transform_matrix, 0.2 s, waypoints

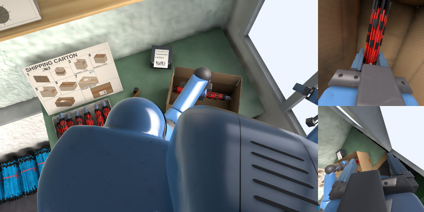R 594 -209 447, 53 34 -78, 12 -94 -33, 94. L 556 166 116, 10 -9 -99, -95 -31 -7, 41. Base. Camera -58 82 1416, 32 17 -93, 47 -88 0
right matrix: 0.837 0.121 0.533 0.594 -0.080 -0.937 0.339 -0.209 0.541 -0.327 -0.775 0.447; gripper: 0.094
left matrix: 0.300 -0.948 0.103 0.556 -0.946 -0.310 -0.093 0.166 0.120 -0.070 -0.990 0.116; gripper: 0.041
base: 0.000 0.000 0.000

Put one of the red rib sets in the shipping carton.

right matrix: 0.837 0.122 0.533 0.594 -0.080 -0.937 0.340 -0.209 0.541 -0.327 -0.775 0.447
left matrix: 0.301 -0.949 0.096 0.564 -0.945 -0.310 -0.100 0.168 0.125 -0.061 -0.990 0.075; gripper: 0.031
